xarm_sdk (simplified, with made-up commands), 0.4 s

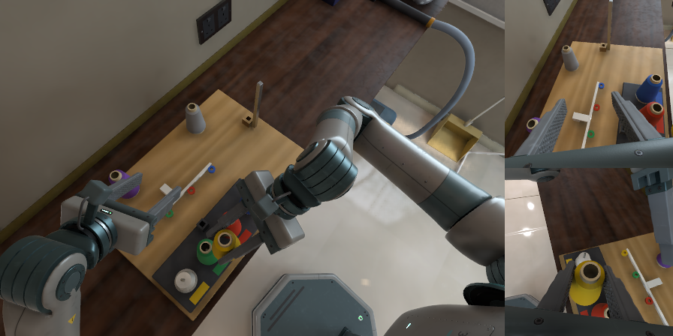R 483 78 237, 22 63 -75, 94 -33 0, 45. L 655 90 250, 30 -64 -71, -91 -42 0, 74. Base. Camera 408 118 791, 24 -33 -91, -72 -69 6
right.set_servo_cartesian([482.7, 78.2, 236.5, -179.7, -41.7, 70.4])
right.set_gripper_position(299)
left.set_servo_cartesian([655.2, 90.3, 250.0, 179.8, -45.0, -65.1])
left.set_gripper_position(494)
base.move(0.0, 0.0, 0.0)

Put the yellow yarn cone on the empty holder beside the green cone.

right.set_servo_cartesian([506.7, 180.0, 227.7, -180.0, -42.0, 74.1])
right.set_gripper_position(234)
left.set_servo_cartesian([727.0, 142.7, 274.7, 180.0, -45.0, -61.3])
base.move(-0.1, -0.1, 0.0)
